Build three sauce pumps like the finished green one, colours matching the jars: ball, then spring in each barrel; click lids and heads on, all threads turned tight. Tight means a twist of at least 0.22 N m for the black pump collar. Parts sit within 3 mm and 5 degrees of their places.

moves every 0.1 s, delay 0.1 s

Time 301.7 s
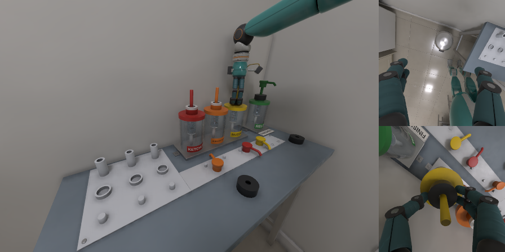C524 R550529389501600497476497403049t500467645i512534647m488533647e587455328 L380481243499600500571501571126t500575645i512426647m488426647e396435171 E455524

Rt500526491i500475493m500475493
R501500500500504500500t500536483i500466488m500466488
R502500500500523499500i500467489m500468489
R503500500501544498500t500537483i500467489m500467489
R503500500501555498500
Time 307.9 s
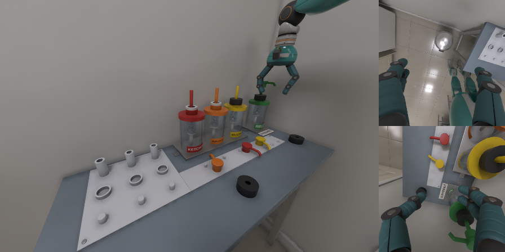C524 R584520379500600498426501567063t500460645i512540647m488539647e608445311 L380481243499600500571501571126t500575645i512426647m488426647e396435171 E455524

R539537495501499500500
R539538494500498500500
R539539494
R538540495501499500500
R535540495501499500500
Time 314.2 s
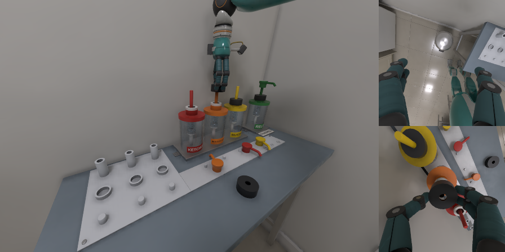C524 R526513374500600500502500400044t500470644i512532646m488531646e585452328 L380482243499600500571501571126t500575645i512426647m488426647e396436171 E455524

R498504502501500499500
R498506501501500499500
R500506500
R500506500
R501505500
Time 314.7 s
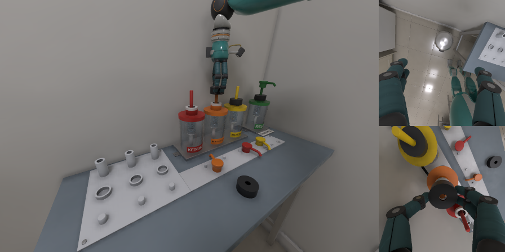C524 R525515374501600501502501400044t500470644i512532646m488531646e584453329 L380482243499600500571501571126t500575645i512426647m488426647e396436171 E455524

R500506500
R500506500
R500506500
R500505500
R500505500
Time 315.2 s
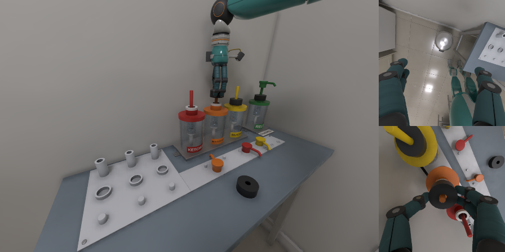C524 R525519374501600501502501400044t500470644i512532646m488531646e584454329 L380482243499600500571501571126t500575645i512426647m488426647e396436171 E455524

R500506499
R501506499
R501506500
R500506500
R499506500
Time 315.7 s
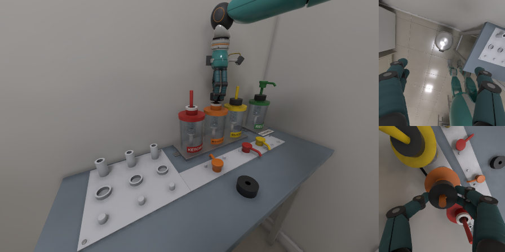C524 R525522374501600501502501400044t500470644i512532646m488531646e584455329 L380482243499600500571501571126t500575645i512426647m488426647e396436171 E455524

R500505500
R500505500
R500506500
R500506500
R500506500
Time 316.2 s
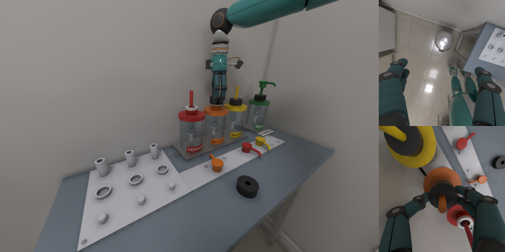C524 R525525374501600501502501400044t500470644i512532646m488531646e584456329 L380482243499600500571501571126t500575645i512426647m488426647e396436171 E455524

R500506500
R500506500
R500505500
R500503500
hold
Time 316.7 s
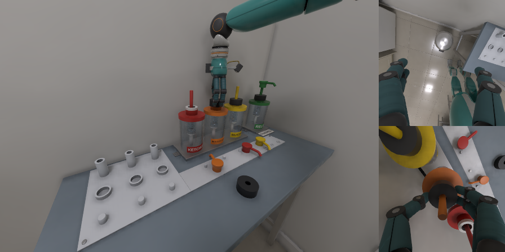C524 R525527374501600501502500400044t500470645i512532646m488531646e584457330 L380482243499600500571501571126t500575645i512426647m488426647e396436171 E455524

hold
R500503500500523500500t500533487i500471491m500473492
R501503500501546500500t500536484i500468489m500470490
R501503499501556500500t500537484m500469490e500498500
R501503499501557500500
R501502499501557500500
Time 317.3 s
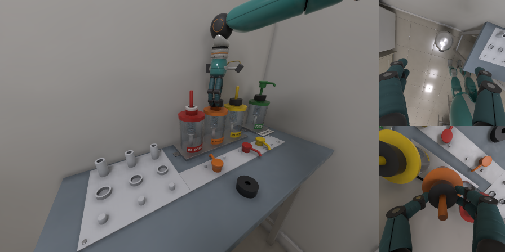C524 R525527374501600500451501413044t500470645i512531646m488530646e584456330 L380482243499600500571501571126t500575645i512426647m488426647e396436171 E455524

R501502499501557500500
R501503499501557500500e499497500
R501503499501557500500
R500503499500557500500
R500503499500556500500
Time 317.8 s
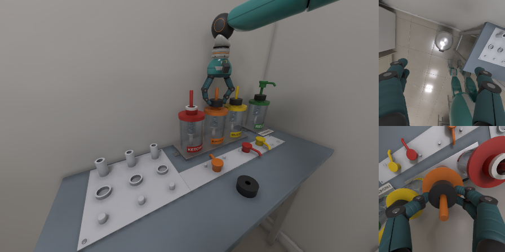C524 R526527374500600501400500498044t500470645i512531646m488530646e585455329 L380481243499600500571501571126t500575645i512426647m488426647e396435171 E455524

R500503499500557499500
R500503499500557499500
R500503499501557500500e499497500
R500503499501557500500
R499503499500557500500
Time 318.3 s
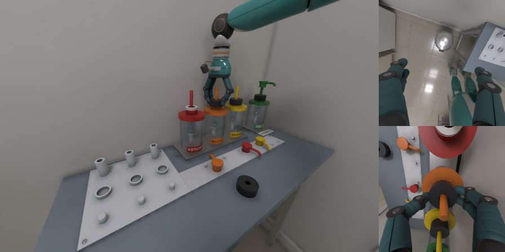C524 R526528373500600501447499585044t500470645i512531646m488530646e585455329 L380481243499600500571501571126t500575645i512426647m488426647e396436171 E455524

R499503499500555500500t500529489i500475493m500476493
R499503499500544500500t500510498i500491499m500492499
R500502500500527500500t500499500i500501500m500501500
R500503500500494500500t500498500i500502500m500502500
R501503500499463499500t500497500i500503500m500503500e499499500
